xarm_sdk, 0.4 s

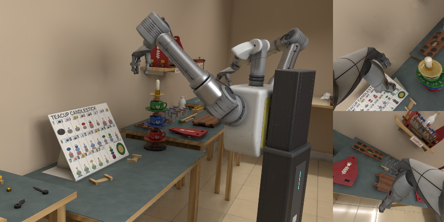R 502 -487 331, 0 0 -100, 100 0 0, 104, tips 9 -10 133, 25 112 135, 7 113 135, -11 113 131. L 650 97 438, 0 0 -100, -100 0 0, 59, tips 12 -13 134, 26 -88 136, 7 -88 135, -11 -44 71. Base. Camera -585 1363 570, 63 -76 -19, -76 -65 5
right.set_servo_cartesian([502.4, -487.1, 330.6, -179.9, -0.1, 90.0])
right.set_gripper_position(850)
right.move_thumb(8.8, -10.0, 133.1)
right.move_index(24.9, 112.3, 134.9)
right.move_middle(6.5, 112.7, 135.3)
right.move_ring(-11.4, 113.1, 131.3)
left.set_servo_cartesian([650.0, 96.6, 437.9, 179.9, 0.0, -90.3])
left.set_gripper_position(484)
left.move_thumb(12.4, -13.1, 134.0)
left.move_index(25.5, -88.3, 135.6)
left.move_middle(7.0, -88.5, 135.5)
left.move_ring(-10.7, -43.5, 71.1)
base.move(0.0, 0.0, 0.0)

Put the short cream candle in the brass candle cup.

finish()
